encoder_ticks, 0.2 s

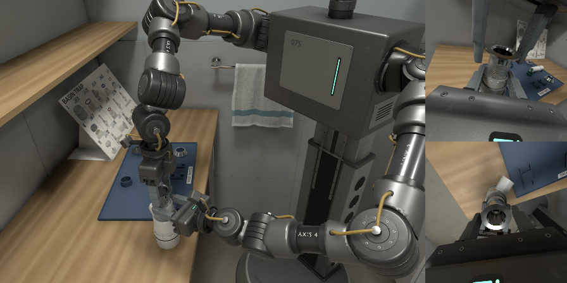R joints 108 0 -128 78 -56 25 37, 584 -68 190, -1 0 -100, -74 -67 1, 66. L joints 59 24 -99 87 13 3 -117, 583 -66 148, 38 -91 -14, -92 -39 1, 47. Torso joints 812. Base. Camera 815 502 729, -48 -69 -54, -81 58 -2
3273,2047,595,2932,1407,2334,2471,66,2718,2316,926,3033,2198,2084,711,47,812,0,0,2048

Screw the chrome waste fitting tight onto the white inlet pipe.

3276,2044,586,2936,1416,2336,2131,66,2716,2315,927,3032,2200,2086,711,38,812,0,0,2048
